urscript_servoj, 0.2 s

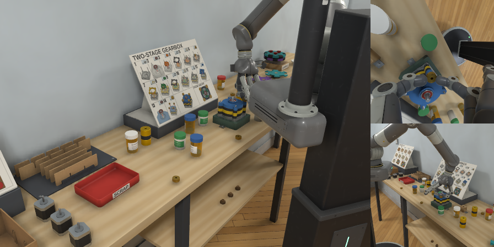R joints 33 52 36 102 -53 63 -172, 540 -43 110, -24 2 -97, -97 6 24, 17, tips 0 -23 158, 30 118 162, 0 18 160, -30 115 165. Torso joints 894. Base. Camera -662 644 647, 85 -29 -44, -32 -95 1
servoj([0.5729, 0.9047, 0.6355, 1.7809, -0.9180, 1.1026, -2.9958])
rq_move(226)
set_thumb([0.000, -0.023, 0.158])
set_index([0.030, 0.118, 0.162])
set_middle([0.000, 0.018, 0.160])
set_ring([-0.030, 0.115, 0.165])
set_torso([0.894])
set_base([0.000, 0.000, 0.0000])

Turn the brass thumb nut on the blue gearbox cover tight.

servoj([0.5792, 0.9036, 0.6317, 1.7806, -0.8929, 1.0919, -2.9406])
rq_move(251)
set_thumb([0.000, -0.018, 0.156])
set_index([0.030, 0.110, 0.168])
set_middle([0.000, 0.010, 0.156])
set_ring([-0.030, 0.110, 0.169])
set_base([0.000, 0.000, 0.0002])
